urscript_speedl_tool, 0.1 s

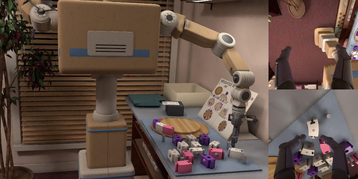R 493 546 1274, 0 100 0, -47 0 -88, 41, tips 0 -29 146, 0 29 146. L -455 101 1562, 0 100 0, 98 0 21, 126, tips 0 75 146, 0 -74 147. Base. Camera 1390, 1 23 97, 100 -4 0

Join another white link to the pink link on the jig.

speedl(in_tool([0.005, -0.003, 0.035, 0.00, 0.00, 0.00]), a=5) # right
rq_move(172) # right
set_thumb([0.000, 0.000, 0.000]) # right
set_index([0.000, 0.000, 0.000]) # right
speedl(in_tool([0.000, 0.000, 0.000, 0.00, 0.00, 0.00]), a=5) # left
rq_move(0) # left
set_thumb([0.000, 0.000, 0.000]) # left
set_index([0.000, 0.000, 0.000]) # left
set_base([0.000, 0.000, 0.00])
